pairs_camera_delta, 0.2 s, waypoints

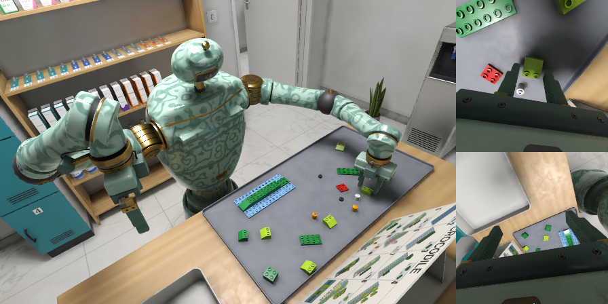R -186 110 528, 12 77 62, -36 -55 75, 110. L 492 121 883, 13 77 63, 70 38 -61, 42. Base. Camera 1542, -13 -77 -62

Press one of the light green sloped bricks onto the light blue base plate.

R: position x=+0 y=+0 z=+0 rotation rx=-0.1 ry=+0.0 rz=-0.2 | L: position x=+2 y=+9 z=+6 rotation rx=+0.0 ry=+0.0 rz=+0.0 | base forward=+0 left=+0 turn_left=+0.0
